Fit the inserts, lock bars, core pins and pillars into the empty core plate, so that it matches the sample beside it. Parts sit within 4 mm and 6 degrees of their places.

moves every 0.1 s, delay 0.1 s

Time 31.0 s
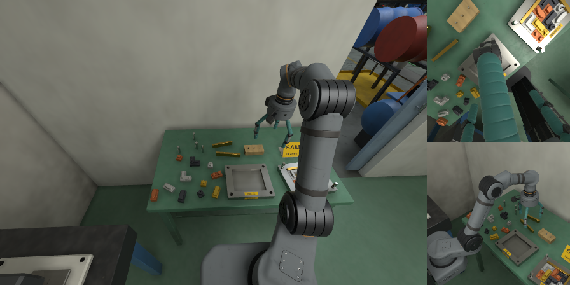C546 R563642394500600500600500505128e561556336

hold
B505500500
B518500500
B531500500
B535500500
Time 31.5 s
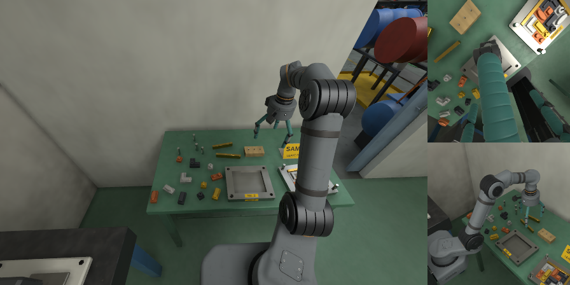C546 R563641395500600501600500505128e561556336

B528500500
hold
hold
hold
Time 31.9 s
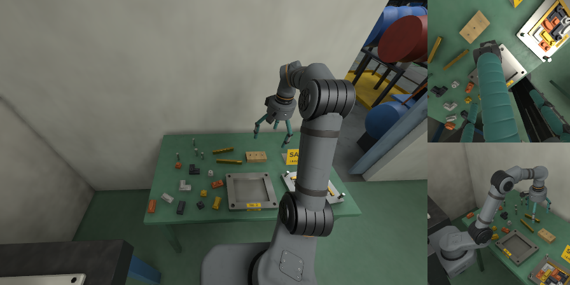C546 R563642394500600500600500505128e561557335

hold
hold
hold
hold
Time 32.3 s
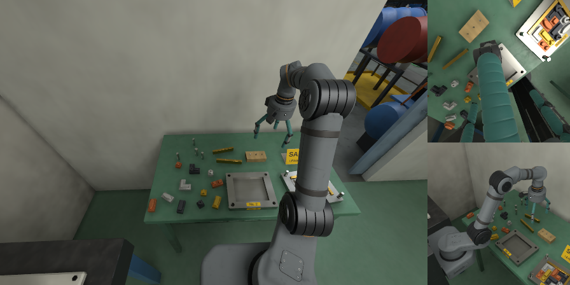C546 R563642394500600500600500505128e561556335

hold
hold
hold
R496496499500500500460
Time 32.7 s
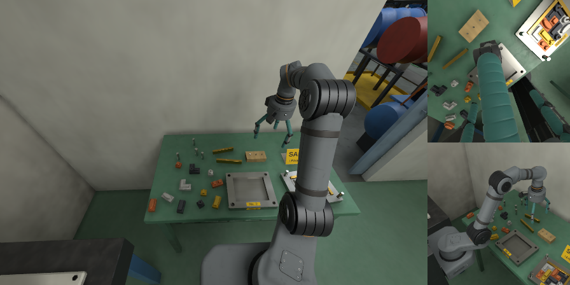C546 R563642394500600500600500505128e561556336

R491493498500501500460
R481504496500502500460
R471519495500503500460
R466529494500503500460
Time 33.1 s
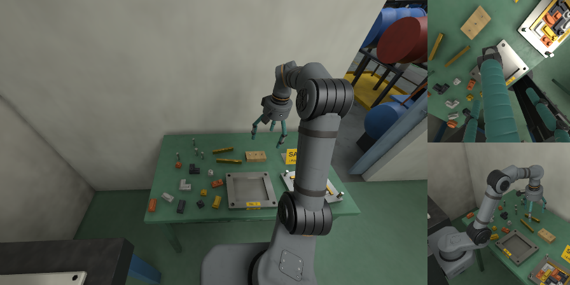C546 R557643393500600500600500503110e558556335

R465533493500503500460
R465535493500503500460
R465535493500503500460
R465535493500503500460
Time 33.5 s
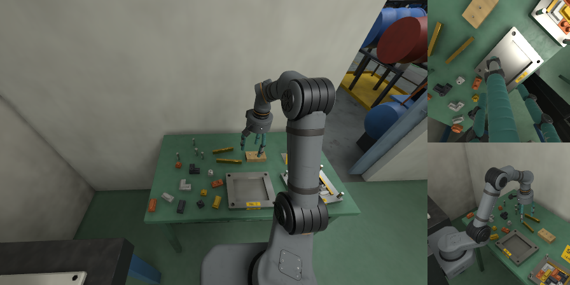C546 R542658390501600500600499498074e551556338

R466535493500504501461
R466535493500504501500
R466534494501503500500
R466534494501503500500
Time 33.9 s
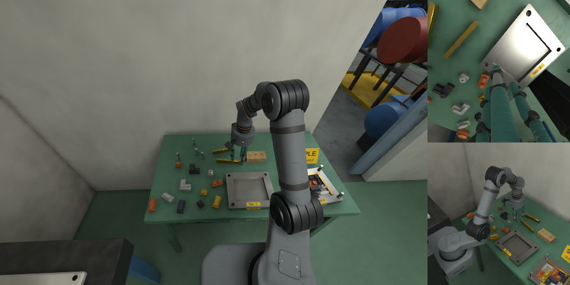C546 R526674387500600500600500492038e541561343

R465535493500503501500
R466536493500503501500
R467536494501503500500
R470536494501503500500
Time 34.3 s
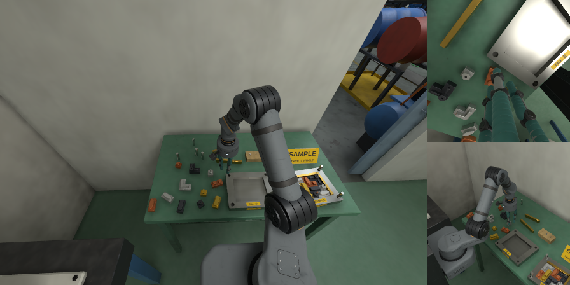C546 R511690384501600499599499487031e528568350

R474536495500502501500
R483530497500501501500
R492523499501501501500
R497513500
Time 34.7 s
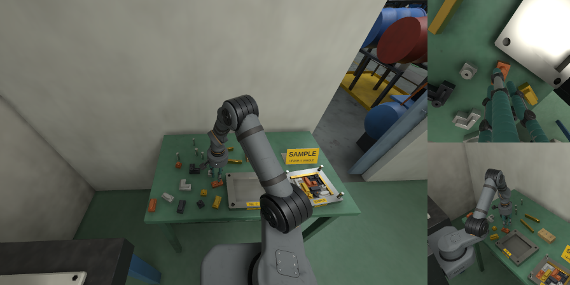C546 R502704382501600499599499485031e517579355

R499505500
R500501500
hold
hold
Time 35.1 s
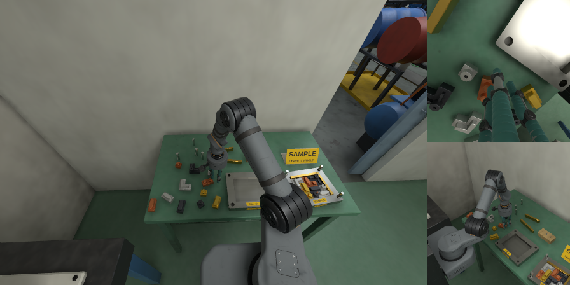C546 R501707382500600500599500484031e516582357

hold
R495496501
R489493502
R477493503
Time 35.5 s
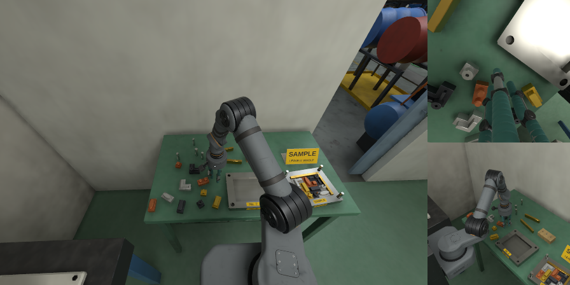C546 R500706382500600500599500484031e515581356

R468496505500499500500
R470503505
R478507504
R489506502
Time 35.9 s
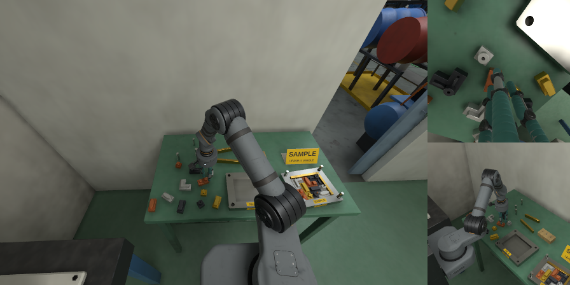C546 R488705384500600500599500485031e508583355

R497504501
hold
hold
hold
R497498500500499500500
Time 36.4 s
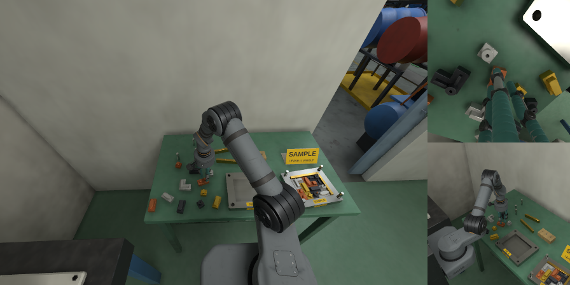C546 R486707384500600500599500485031e506585356

R493497501
R489498502
R488500501
R493502501
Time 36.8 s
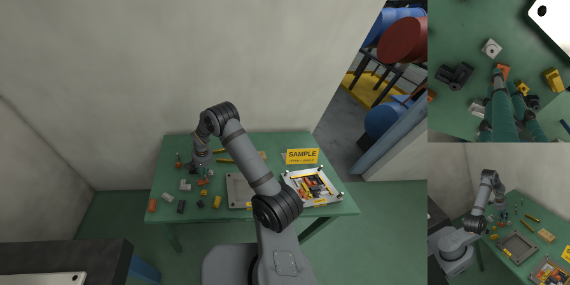C546 R482706384500600500599500486031e504585355

R498503501
hold
hold
hold
R500506499
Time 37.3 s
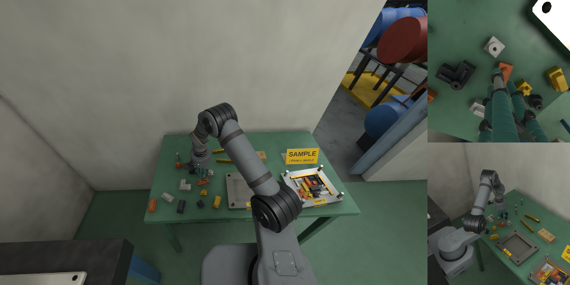C546 R481707385500600500599500486031e502586356

R500512499
R499513500
R499511500
R500506500
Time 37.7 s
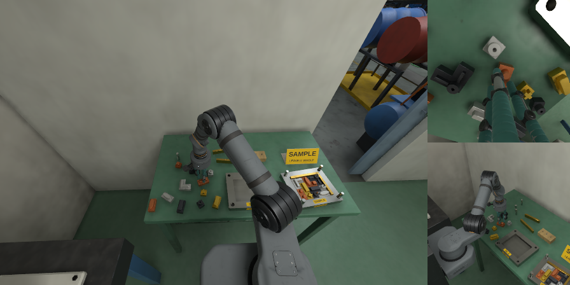C546 R481711384500600500599500486031e502589357

R500503500
hold
hold
hold
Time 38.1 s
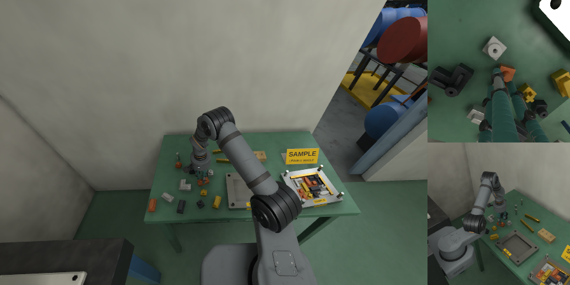C546 R481713384500600500599500486031e501591357

R500500500500500500476
hold
hold
hold
hold
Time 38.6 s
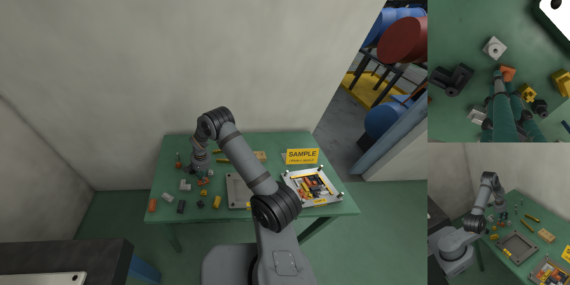C546 R481713384500600500599500486019e501591357

R500500500
hold
hold
hold
